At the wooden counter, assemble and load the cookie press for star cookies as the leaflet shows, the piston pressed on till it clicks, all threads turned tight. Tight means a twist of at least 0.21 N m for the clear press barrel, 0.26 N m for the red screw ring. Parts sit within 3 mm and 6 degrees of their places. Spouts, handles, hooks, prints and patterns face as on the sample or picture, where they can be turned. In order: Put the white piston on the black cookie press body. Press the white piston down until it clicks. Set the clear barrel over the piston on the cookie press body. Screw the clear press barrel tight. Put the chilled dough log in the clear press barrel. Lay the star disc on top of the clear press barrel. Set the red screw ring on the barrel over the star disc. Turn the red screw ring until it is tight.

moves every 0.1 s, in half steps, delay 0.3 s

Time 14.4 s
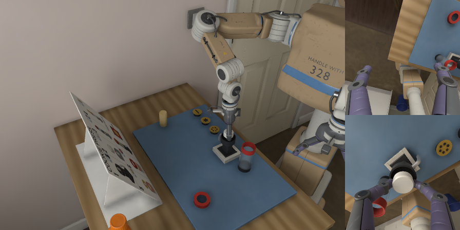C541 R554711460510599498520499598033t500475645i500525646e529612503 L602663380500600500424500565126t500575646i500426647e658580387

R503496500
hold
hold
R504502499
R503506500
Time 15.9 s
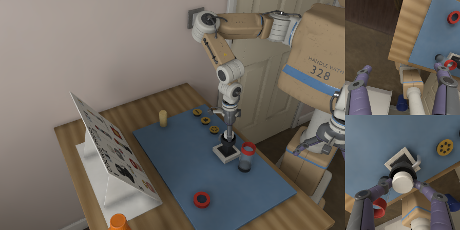C541 R555712460510599498520499598035t500474646i500526646e529613502 L602663379500600500424500565126t500575646i500426647e658580387

R503480500501500507500t500498500
R503472500501500510500t500499500
R504468502501500513500t500499500i500501500
R503470503501502513500
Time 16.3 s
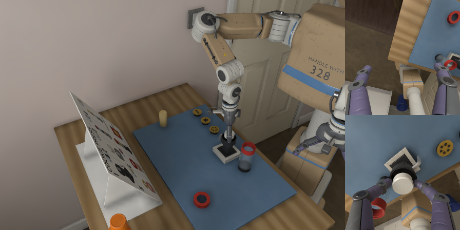C541 R554711460509600499519499598044t500469646i500530646e529612501 L602664380500600500424500565126t500575646i500426647e658580387

R503474500501502510500
R503484500i500501500
hold
hold
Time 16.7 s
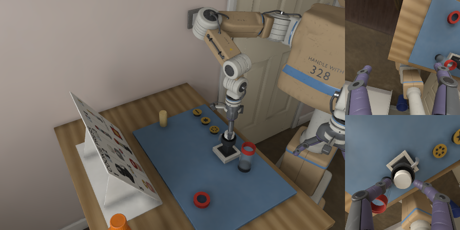C541 R554706460501600499520500598046t500468646i500531646e530608499 L602663379500600500424500565126t500575646i500426647e658580387

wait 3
R506498500
hold
hold
R504496502
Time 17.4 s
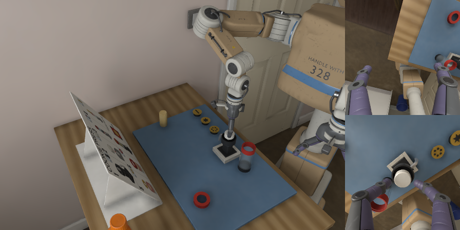C541 R554705460500600500520500598046t500468646i500531646e530607499 L602663379500600500424500565126t500575646i500426647e658580387

hold
Rt500505500i500495500
hold
Rt500505500
Rt500505500i500496500
Rt500505500i500496500
